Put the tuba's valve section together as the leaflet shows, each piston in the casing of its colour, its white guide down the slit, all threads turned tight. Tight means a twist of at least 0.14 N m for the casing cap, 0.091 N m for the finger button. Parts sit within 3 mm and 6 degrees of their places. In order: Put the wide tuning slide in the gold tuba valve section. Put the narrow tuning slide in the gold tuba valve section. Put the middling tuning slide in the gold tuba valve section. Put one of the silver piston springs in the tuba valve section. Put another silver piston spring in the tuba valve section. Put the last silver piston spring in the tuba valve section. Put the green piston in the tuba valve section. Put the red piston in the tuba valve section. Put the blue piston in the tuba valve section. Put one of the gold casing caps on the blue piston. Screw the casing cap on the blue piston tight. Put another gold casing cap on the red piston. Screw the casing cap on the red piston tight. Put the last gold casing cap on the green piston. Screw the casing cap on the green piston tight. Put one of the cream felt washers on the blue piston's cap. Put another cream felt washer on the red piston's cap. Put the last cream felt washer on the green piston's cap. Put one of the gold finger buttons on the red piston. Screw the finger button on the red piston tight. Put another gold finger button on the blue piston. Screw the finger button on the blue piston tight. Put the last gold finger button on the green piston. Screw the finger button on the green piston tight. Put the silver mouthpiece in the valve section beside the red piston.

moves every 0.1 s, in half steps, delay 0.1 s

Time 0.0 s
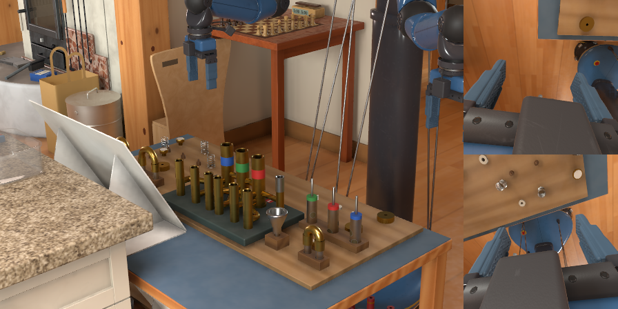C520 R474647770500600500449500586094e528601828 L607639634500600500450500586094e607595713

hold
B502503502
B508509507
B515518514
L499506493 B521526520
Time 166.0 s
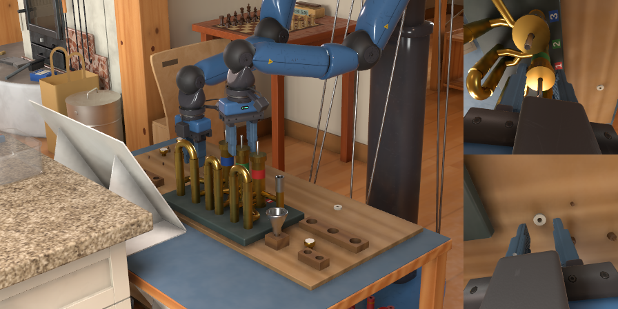C520 R467691731500600500433500574035e524617786 L498663679500600501597500524039e573611708

L502498499498606501500
L502498499498606501500
L502498499498608501500
L502498499500584500500
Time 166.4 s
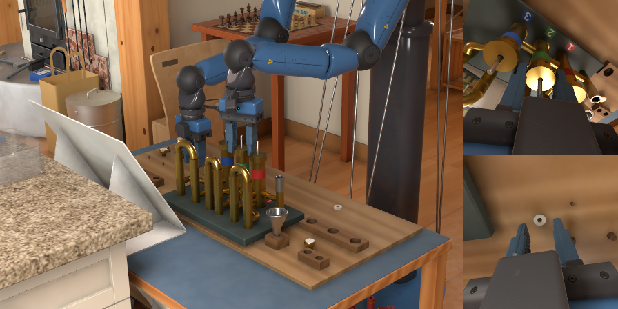C520 R467691731500600500433500574035e524617786 L499663679500600500584500446039e573611708

L502498499500538500500
hold
hold
L500498500500500500510
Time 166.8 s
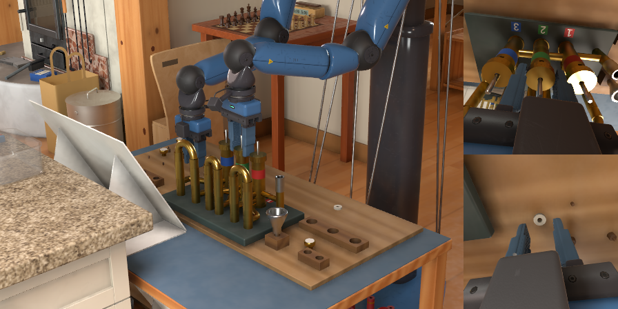C520 R467691731500600500433500574035e524617786 L499663679500600500558500418039e573611708

L500498500500500500504
hold
hold
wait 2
L502500499500492500500
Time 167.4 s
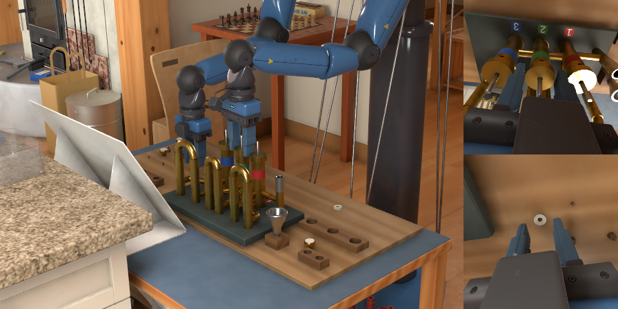C520 R468690731500600500433500574035e524617786 L498663679500600500558500418043e573611708

L502500499500454500500
L500500500500412500500
L501500502500394500500
L501500502500392500500
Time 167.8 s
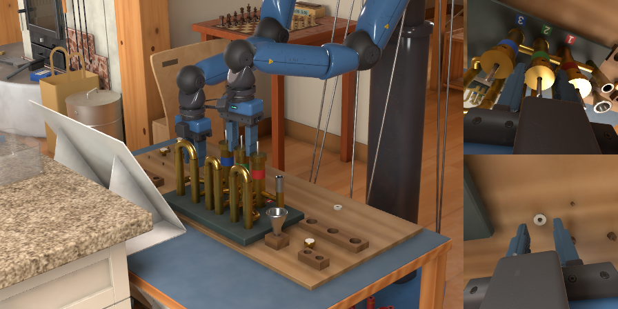C520 R468690731500600500433500574035e524617786 L499663679500600500582500443043e573611708

L500500500500392500500
L500498500500392500500
L500498500500392500500
L500500500500392500500
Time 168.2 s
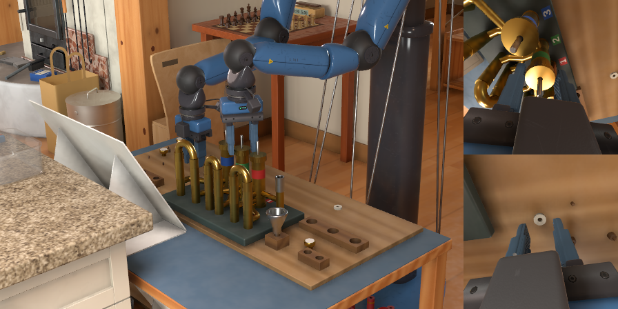C520 R467690731500600500433500574035e524617786 L499663679500600500597500522043e573611708

L500500500501392502500
L500500500501392502500
L500500500502390499500
L500498500502392499500
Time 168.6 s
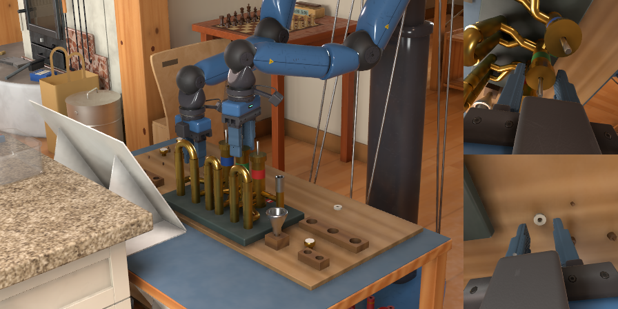C520 R467690731500600500433500574035e524617786 L499663679499600500549500587043e573611708

L500498500500392500500
L501500502500392500500
L501500502500392500500
L500500500500392500500
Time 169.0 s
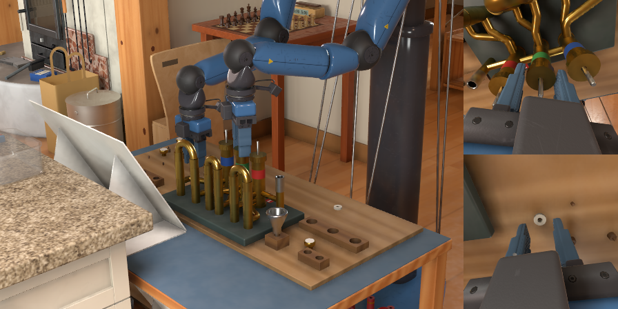C520 R467691731500600500433500574035e524617786 L499663679500600500469500595043e573611708

L500498500501392502500
L500498500501390502500
L500500500502392499500
L500500500502392499500
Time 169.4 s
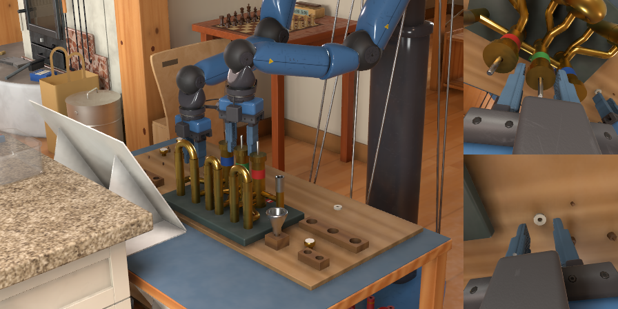C520 R467690731500600500433500574035e524617786 L499663679500600500408500540043e573611708

L500500500500392500500
L501500502500392500500
L501498502500392500500
L502498499500398500460
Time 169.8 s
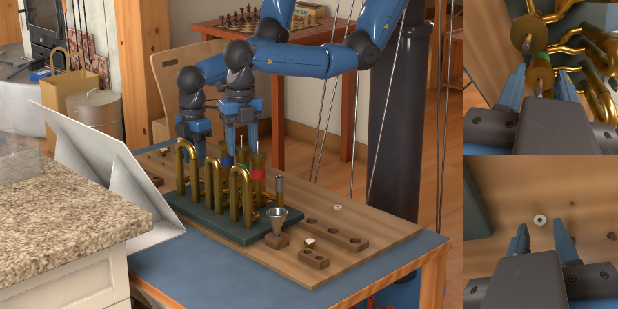C520 R467691731500600500433500574035e524617786 L498663679500600500408500460043e573610708

L500500500500438500460
L500500500500480500460
hold
hold
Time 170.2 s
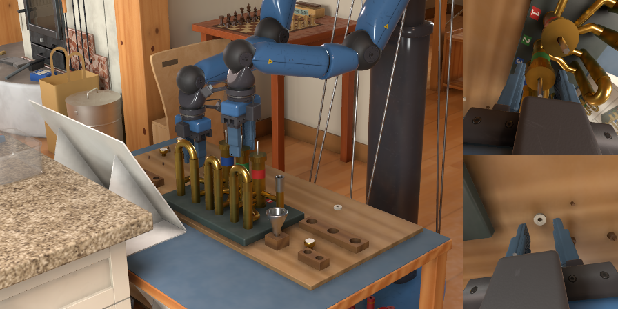C520 R468690731500600500433500574035e524617786 L499663679500600500438500422042e573610708

L500500500500500500490
L500500500500506500490
L500500500500546500490
L500500500498586501500
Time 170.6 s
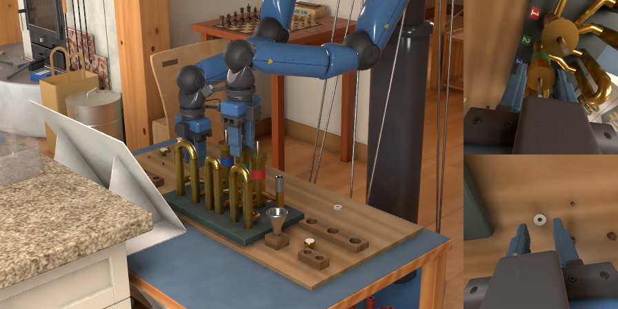C520 R468690731500600500433500574035e524617786 L499663679500600500437500423039e573610708

L500500500498602501500
L500500500500606500500
L500500500500608500500
L500500500500606500500
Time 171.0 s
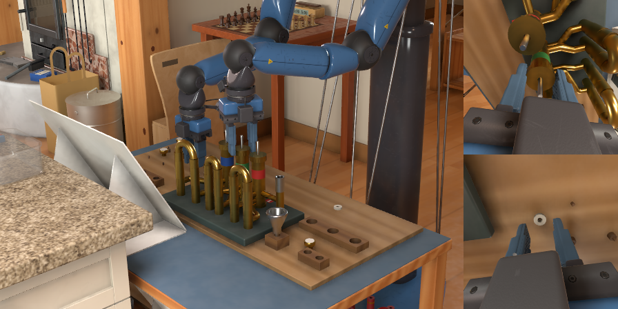C520 R467690731500600500433500574035e524617786 L498663679500600500401500485039e573610708

L500500500500606500500
L500500500500606500500
L502500499500606500500
L502500499498608501500
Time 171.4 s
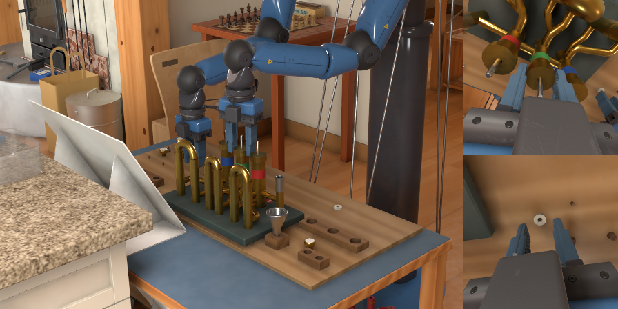C520 R467690731500600500433500574035e524617786 L498663679500600500421500561039e573610708

L502500499498606501500
L502500499500606500500
L502500499500606500500
L502500499500606500500
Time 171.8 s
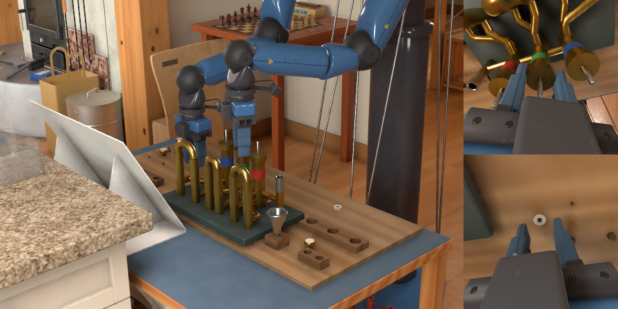C520 R467690731500600500433500574035e524617786 L498663679500600500491500600039e573611708

L502500499500606500500
L502500499500606500500
L502500499497606499500
L502500499498608501500
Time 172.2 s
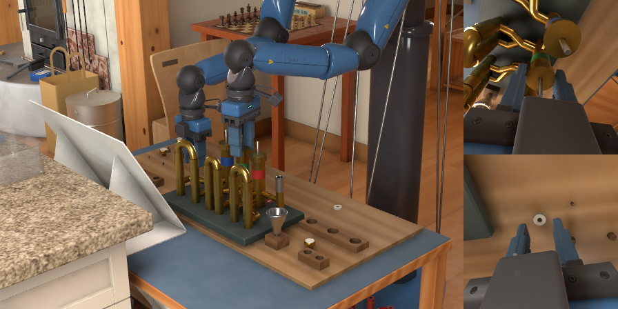C520 R467690731500600500433500574035e524617786 L498663679500600501566500575039e573611708

L502500499500608500500
L502500499498606501500
L502500499498606501500
L502500499498600501500
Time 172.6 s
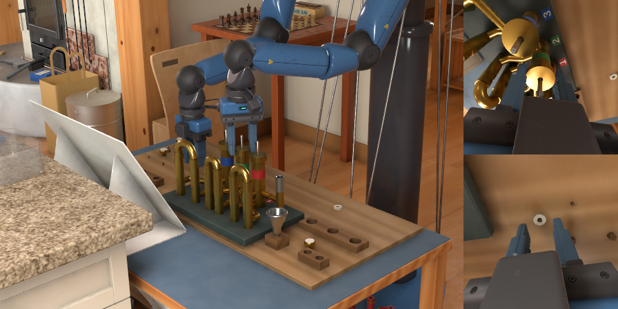C520 R467691731500600500433500574035e524617786 L498663679500600500600500503039e573611708

L501500502500564500500
hold
L503498501500506500500
hold
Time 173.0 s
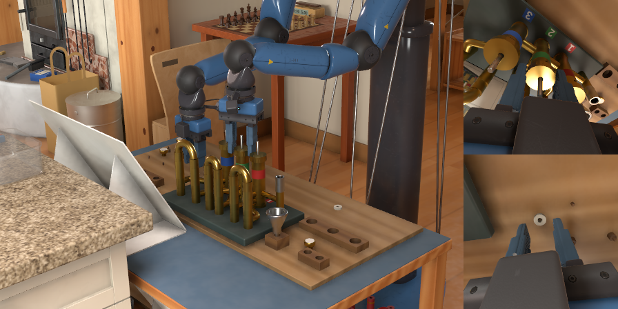C520 R467691731500600500433500574035e524617786 L498663679500600500590500457040e573611708

R500502500 L503498501500502500510
R502518499 L501498502500502500504
R502534499
R502534499
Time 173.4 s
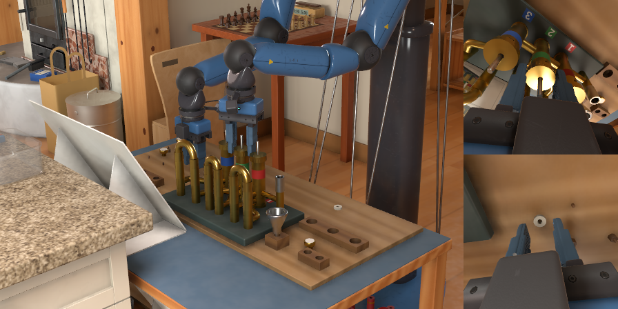C520 R467692731500600500433500574035e523617786 L498663679500600500590500457039e573611708

R502524499500500500479
R500512500
hold
hold
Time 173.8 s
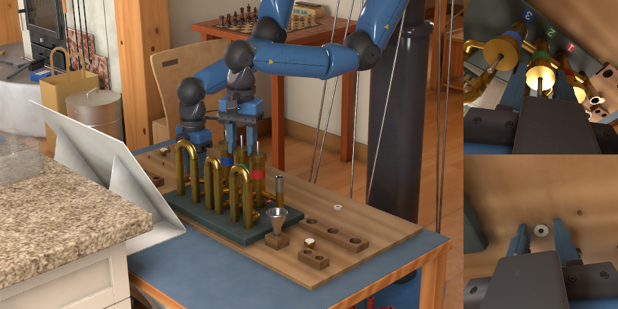C520 R468698731500600501433500574035e522616784 L498663679499600500590501457039e573611708

hold
hold
L502496499
L501476497
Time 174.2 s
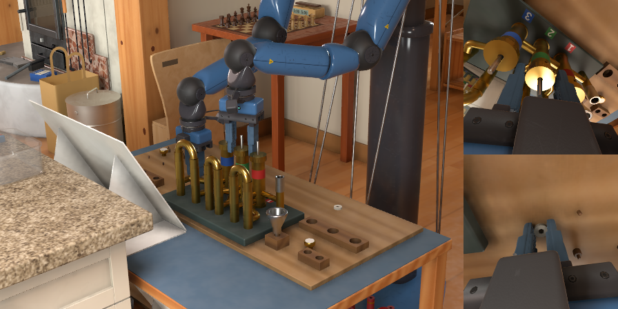C520 R468698731500600500433500574018e522616785 L499663679500600500590501456043e573611708

R500500500500500500495 L502452499500498500500
L503436498498490501500
L513436494499476503492
L541454482501444504500
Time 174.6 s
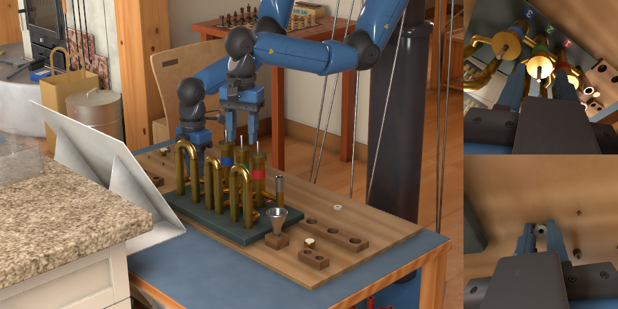C520 R468698731500600500433500574018e522616785 L499654679499600500591501459043e573610708

L567478470499412506500
L576496467502396506500
L573506469503392505500
L565510471504394502500
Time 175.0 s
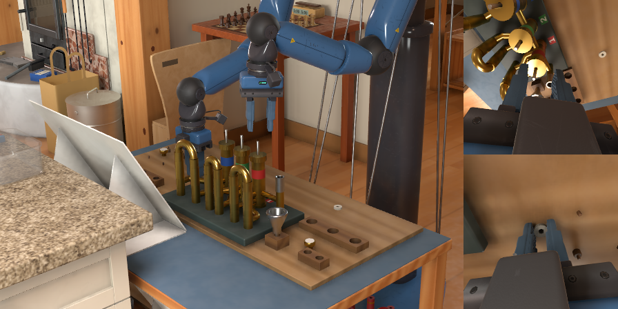C520 R467698731500600500433500574018e522616785 L511647673495600498598505518035e582615708

R500500500 L561512472504394502500
L560514475506394501500
L560516475506394501500
L562518474506392501500
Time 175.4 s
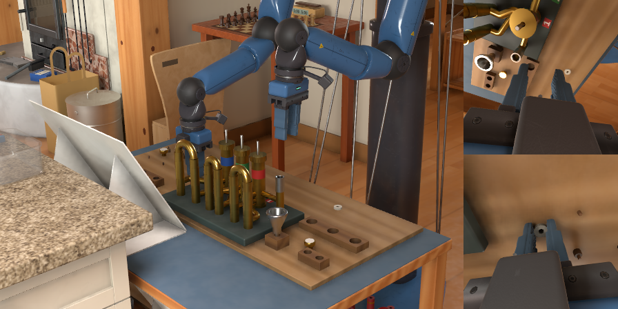C520 R468698731500600500433500574018e522616785 L525650667495600497554505584035e592618710

L565520471506392501500
L568526472506396498500
L566532473505400497500
L553534479505420497500
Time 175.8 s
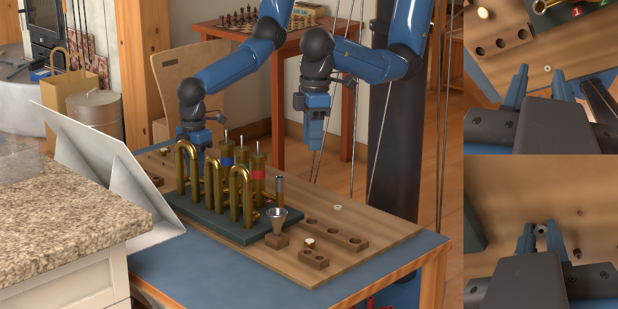C520 R468698731500600500433500574018e522616785 L540655661497600498475501597035e600620712

L536530486504446495500
L519518492502472496500
L506506498
hold
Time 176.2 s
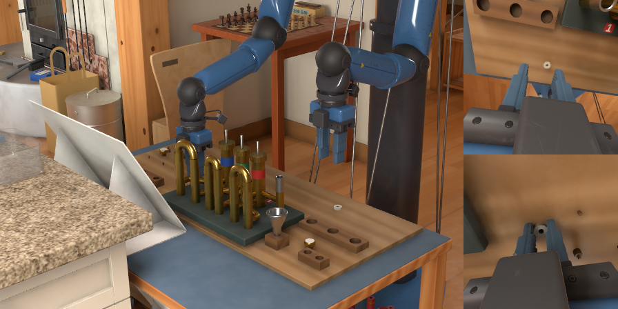C520 R468698731500600500433500574018e522616785 L548661658500600500436500576035e603620713

hold
R507472488
R514440474
R524414456
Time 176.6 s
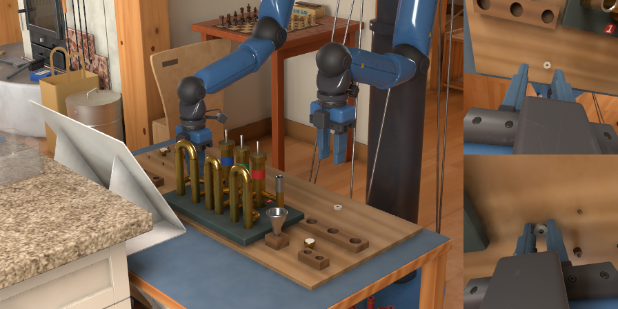C520 R468696730500600500433500574018e522616785 L548661658500600500435500576035e603620714

R531400441
R535394434
R536394431
R536396428
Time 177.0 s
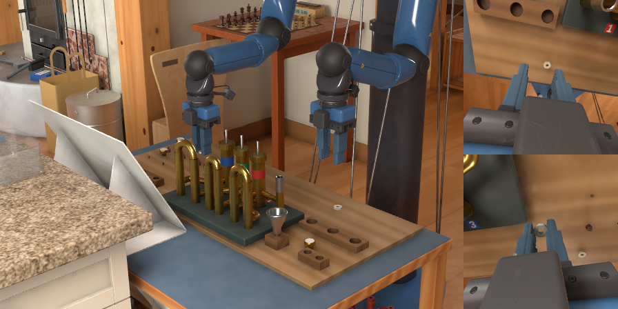C520 R475675718499600500433500574018e524616781 L549661658500600500436500576035e603620714

R539400424
R544408418
R546424417
R537464430
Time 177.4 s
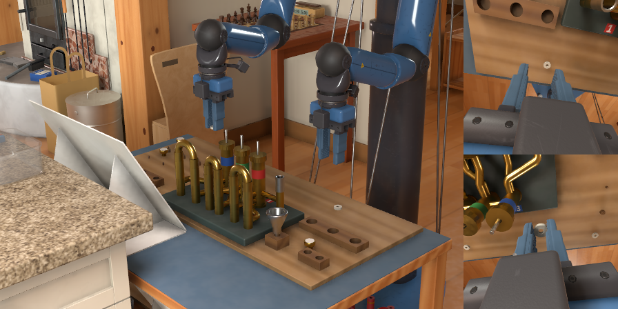C520 R483653701500600500433500574018e523611769 L548661658500600500436500576035e603620713

R526500449
R512510475
hold
hold
